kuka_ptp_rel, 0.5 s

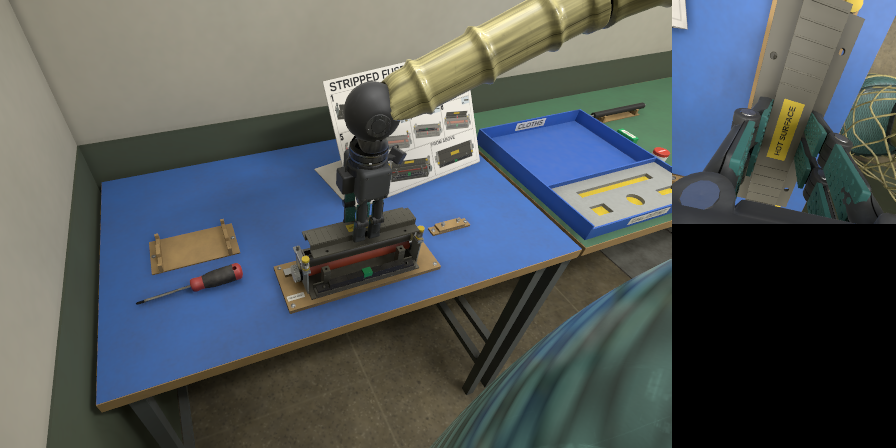R joints 124 58 38 126 -89 -62 -12, 575 -303 132, 0 0 -100, -95 30 0, 33. Torso joints 702. Base. Camera 174 101 671, 55 -47 -69, -63 -78 3

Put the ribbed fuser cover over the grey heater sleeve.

PTP_REL {A1 -2.76, A2 -1.24, A3 -1.23, A4 -1.11, A5 -1.91, A6 2.98, A7 0.61}
GRIP(24.0)
